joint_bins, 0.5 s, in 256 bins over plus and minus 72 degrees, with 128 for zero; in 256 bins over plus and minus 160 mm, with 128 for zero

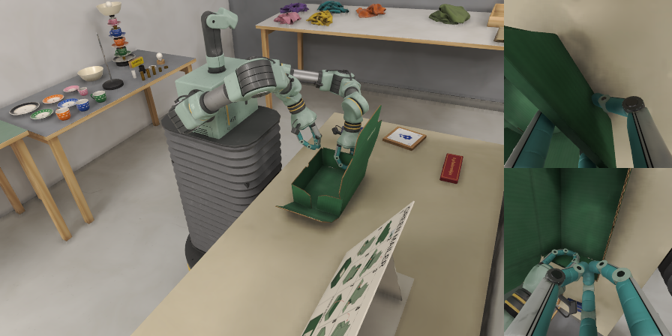R joints 123 7 -112 126 -119 74 119, 411 34 138, 40 11 -91, -87 35 -35, 0, tips 0 -7 148, 8 4 148, -6 5 148. L joints 77 32 -77 99 -130 107 122, 508 105 25, 0 -18 -98, -1 98 -18, 4, tips 0 14 143, 5 -6 142, -5 -5 141. Torso joints 253. Base. Camera 904 -1035 878, -49 66 -58, 84 54 -8

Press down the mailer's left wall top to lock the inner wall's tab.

122 116 128 113 128 128 126 0 128 130 126 127 127 126 132 126 126 128 128 128 128 128 128 128 24 128 128 128 128 128 128 128 128 128 128 128 128 128
